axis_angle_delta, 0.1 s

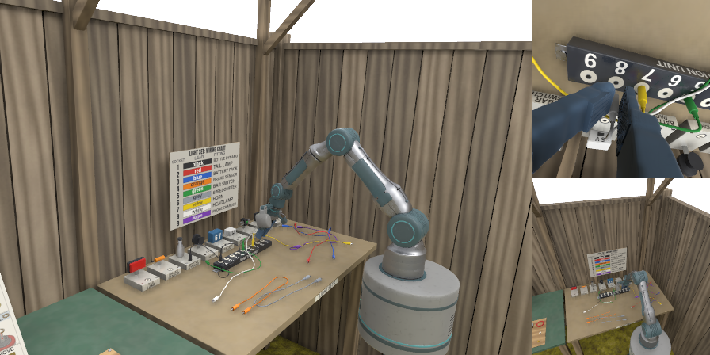R 693 -47 909, 39 5 -92, 8 99 9, 10. Base. Camera -196 1503 1619, 48 -85 -23, -87 -50 5

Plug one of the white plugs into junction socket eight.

position: 0.0 0.0 0.0; gripper: 0.6
base: 0.0 0.0 0.0
